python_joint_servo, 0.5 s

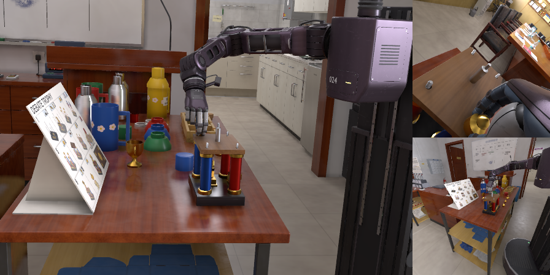R joints 83 64 -99 104 110 -49 -47, 451 -194 927, -1 -1 -100, 26 97 -1, 17, tips 10 25 104, 20 54 105, 5 53 104, -8 34 52, -18 33 47. Torso joints 683. Base. Camera 1051 1065 1245, -43 -87 -23, -90 43 5
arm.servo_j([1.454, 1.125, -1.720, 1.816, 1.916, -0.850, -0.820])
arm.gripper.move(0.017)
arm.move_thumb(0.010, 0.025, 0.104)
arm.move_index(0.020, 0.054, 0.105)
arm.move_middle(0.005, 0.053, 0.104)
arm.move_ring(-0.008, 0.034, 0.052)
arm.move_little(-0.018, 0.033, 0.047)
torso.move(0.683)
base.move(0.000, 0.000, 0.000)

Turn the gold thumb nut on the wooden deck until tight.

arm.servo_j([1.486, 1.198, -1.785, 2.011, 1.446, -0.681, -0.060])
arm.gripper.move(0.024)
arm.move_thumb(0.010, 0.021, 0.104)
arm.move_index(0.020, 0.058, 0.105)
arm.move_middle(0.006, 0.058, 0.104)
arm.move_ring(-0.008, 0.034, 0.053)
